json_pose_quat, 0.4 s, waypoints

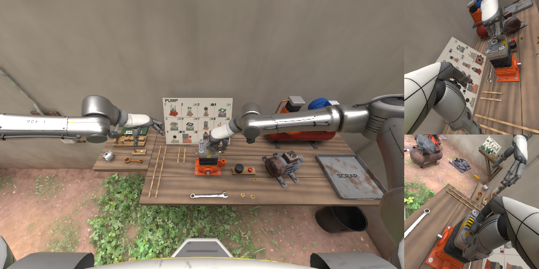R 531 -68 218, 1 0 -100, 2 100 0, 0, tips 18 39 122, 18 65 124, 7 47 71, -11 45 63. L 547 235 280, 0 0 -100, -62 79 0, 104, tips 9 10 133, 25 -111 135, 7 -113 136, -11 -113 132. Base. Head 0 49. Camera 133 2 781, 66 0 -75, 0 -100 0
{"right": {"position": [0.531, -0.068, 0.218], "rotation": [0.007, 0.010, 1.000, 0.002], "gripper": 0.000, "thumb": [0.018, 0.039, 0.122], "index": [0.018, 0.065, 0.124], "middle": [0.007, 0.047, 0.071], "ring": [-0.011, 0.045, 0.063]}, "left": {"position": [0.547, 0.235, 0.280], "rotation": [0.001, -0.327, 0.945, -0.001], "gripper": 0.104, "thumb": [0.009, 0.010, 0.133], "index": [0.025, -0.111, 0.135], "middle": [0.007, -0.113, 0.136], "ring": [-0.011, -0.113, 0.132]}, "base": [0.000, 0.000, 0.000], "head": [0.001, 0.850]}

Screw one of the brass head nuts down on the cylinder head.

{"right": {"position": [0.529, -0.069, 0.217], "rotation": [0.002, 0.391, 0.920, 0.010], "thumb": [0.019, 0.052, 0.117], "index": [0.021, 0.050, 0.117], "middle": [0.007, 0.048, 0.068], "ring": [-0.011, 0.045, 0.061]}, "left": {"position": [0.548, 0.234, 0.280], "rotation": [0.001, -0.327, 0.945, 0.000], "gripper": 0.103, "index": [0.025, -0.112, 0.135]}}
